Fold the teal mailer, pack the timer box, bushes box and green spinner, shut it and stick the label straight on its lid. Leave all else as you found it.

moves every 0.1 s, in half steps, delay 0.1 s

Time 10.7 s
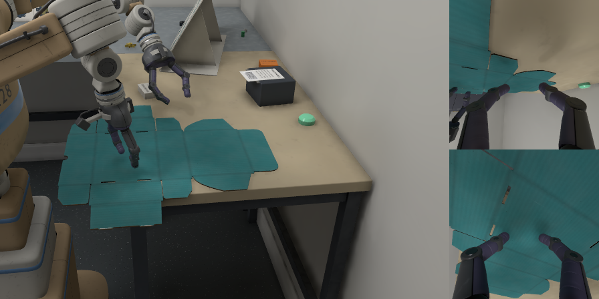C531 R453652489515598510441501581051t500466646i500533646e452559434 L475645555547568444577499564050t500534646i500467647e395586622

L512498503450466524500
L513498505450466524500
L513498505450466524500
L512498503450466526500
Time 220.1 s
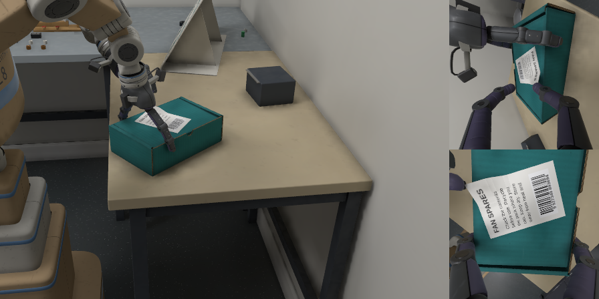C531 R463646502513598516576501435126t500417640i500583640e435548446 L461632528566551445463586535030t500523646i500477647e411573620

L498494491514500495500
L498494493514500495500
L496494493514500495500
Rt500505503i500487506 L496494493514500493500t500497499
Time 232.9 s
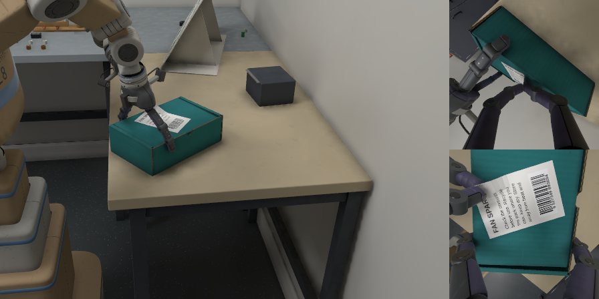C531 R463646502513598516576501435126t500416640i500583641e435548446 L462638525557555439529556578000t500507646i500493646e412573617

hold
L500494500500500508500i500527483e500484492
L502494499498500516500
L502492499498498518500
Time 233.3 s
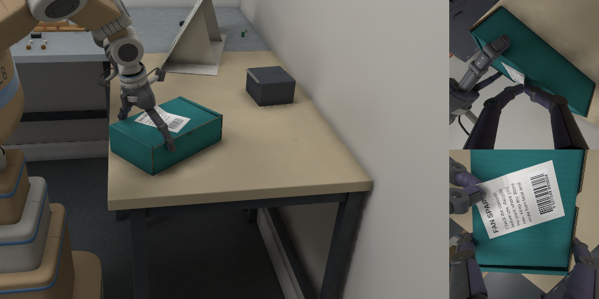C531 R463646502513598516576501435126t500415640i500583641e435548446 L462638525557556439529556578000t500506645i500495646e412571617

L502492499498498518500
L504490499498498518500
L502492500500500518500
L502492499500500518500
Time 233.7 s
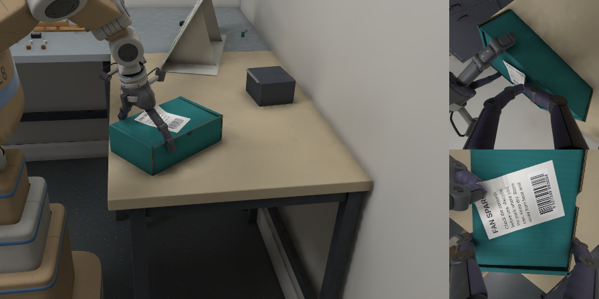C531 R463646502513598516576501435126t500415640i500583641e435548446 L463637525548562439519561577000t500506645i500495646e412568616

L504492499498498518500
L504492501498496518500
L502492500498498518500
L502492499498498518500
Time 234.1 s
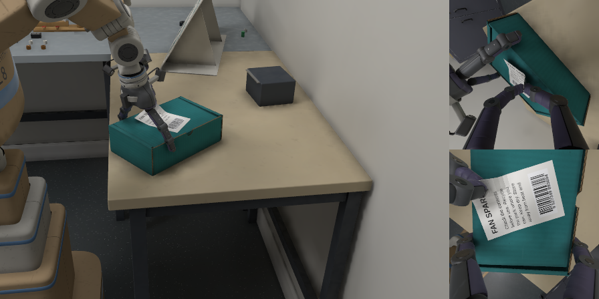C531 R463646502513598516576501435126t500415640i500582641e435548446 L464637525540568438510564576000t500506645i500495646e412567614

L504492501500498518500
L504492501500496518500
L502492499498496518500
L502492500498496518500
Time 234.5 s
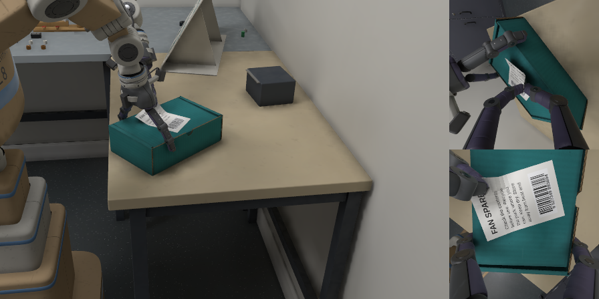C531 R463646502513598516576501435126t500415640i500582641e435548446 L464636525532572438500565576000t500506645i500495646e413566612

L502492500498496516500
L502494500500498510500
hold
hold
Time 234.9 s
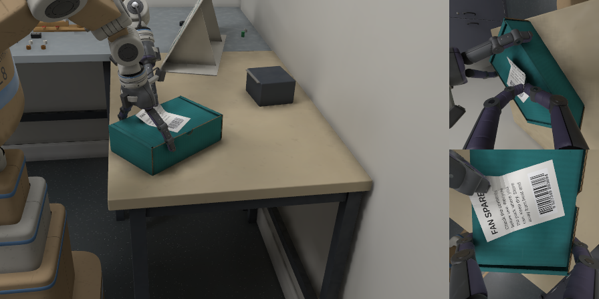C531 R463646502513598516576501435126t500415640i500582641e435548446 L465636525526574438491566575000t500506645i500495646e413566611

hold
L498492500497498505500
L500490502494496509500e500500498
L501490502493494511500
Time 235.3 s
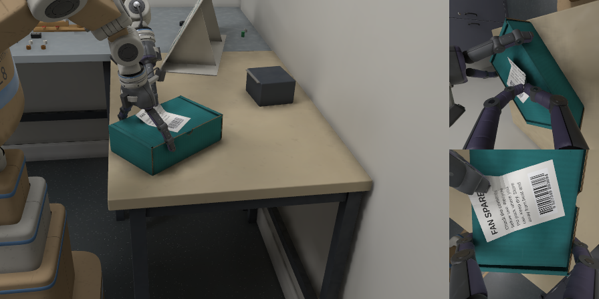C531 R463646502513598516576501435126t500415640i500582641e435548446 L465635525523574437488566574000t500506645i500495646e414566611

L501490502493494511500
L501490502493492513500
Ri500488505 L501490502493492511500
L501490502493494511500
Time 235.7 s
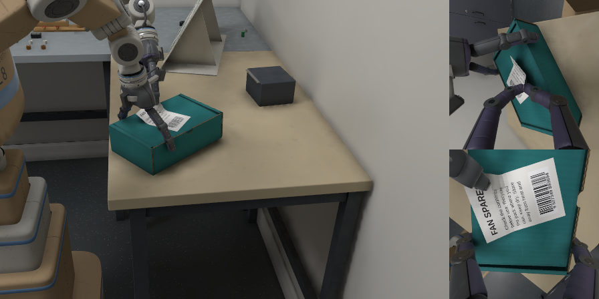C531 R463646502513598516576501435126t500415640i500582641e435548446 L465635525520573435479568570000t500506645i500495646e414567611

L500488502493494511500
L501488502493492511500
L501488502493492511500
L501490502493492511500
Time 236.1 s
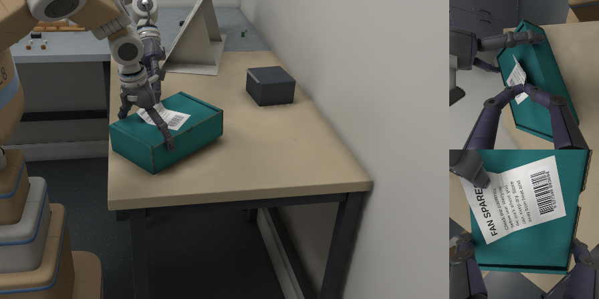C531 R463646502513598516576501435126t500415639i500582641e435548446 L466634525518572433470569566000t500506645i500495646e414568612

L501488502493492511500
L501488502493492511500
L501488502493492511500
L503488503493492511500
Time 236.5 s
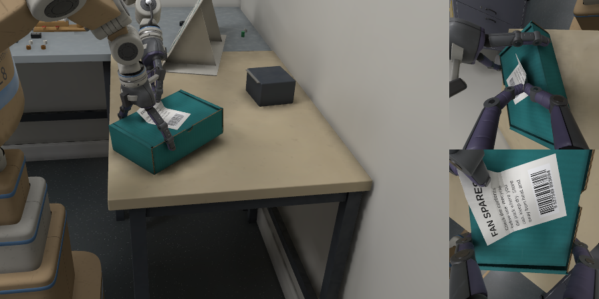C531 R463646502513598516576501435126t500415639i500582641e435548446 L466633525516570431462569561000t500506645i500495646e414570613

L503486503493492511500
hold
hold
hold
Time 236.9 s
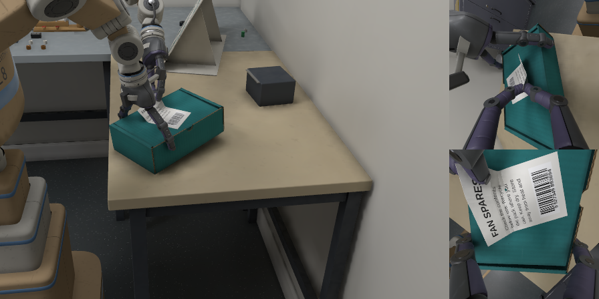C531 R463646502513598516576501435126t500415639i500582641e435548446 L466632525514569429455568557000t500506645i500495646e414571613

hold
Rt500509504i500489505
hold
hold
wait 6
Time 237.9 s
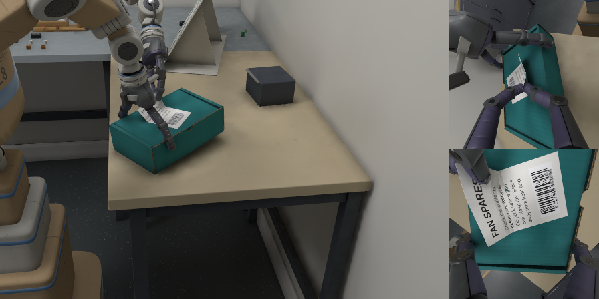C531 R463646503513598516576501435126t500416639i500582640e435548446 L467632525514569429455569557000t500506645i500495646e414571613

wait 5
L501492502502498509500
L504492501503498515500
L504490499504498519500
L504492499505498520500
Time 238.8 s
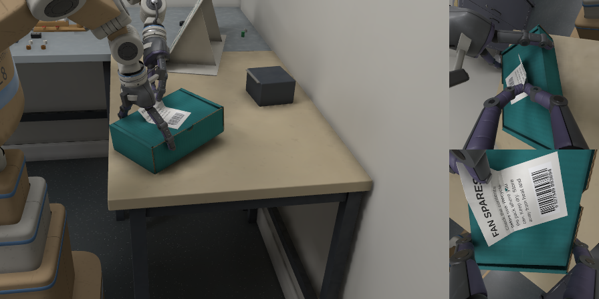C531 R463646503513598516576500435126t500416639i500582640e435548446 L467632525511570430450565557000t500506645i500495646e415571611

L504492499505496520500
L504494501505496520500
L504494501505496520500
L500500498507498520500
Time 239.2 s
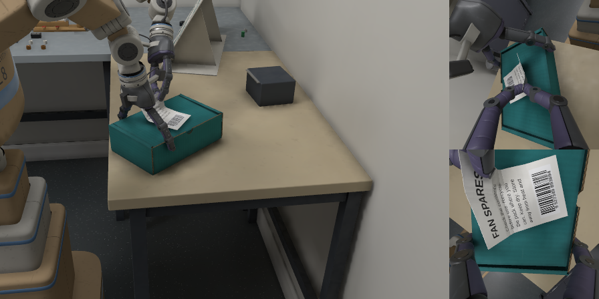C531 R462647502513598516576500435126t500416640i500582641e435548446 L468632525502573432441556558000t500504644i500494646e417570605

L501500496507498520500
L502500499507498520500
L502500499505498520500
L502500499505498520500
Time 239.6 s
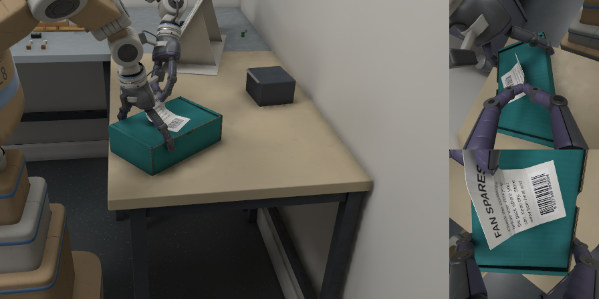C531 R462647502513598516577500436126t500416640i500582641e435548446 L469632525493576435433545559000t500505644i500494646e420569596

hold
hold
L496498499
hold
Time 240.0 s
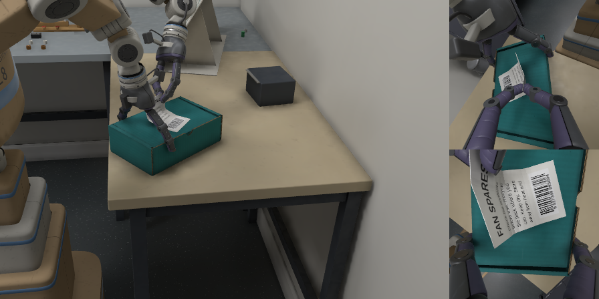C531 R462647502513598516577500436126t500416640i500582641e435548446 L469632525486577437428536560000t500505644i500494646e421570590

L496498499500498500500
L494494501497494497500
L493490502494492492500
L493488502492490490500
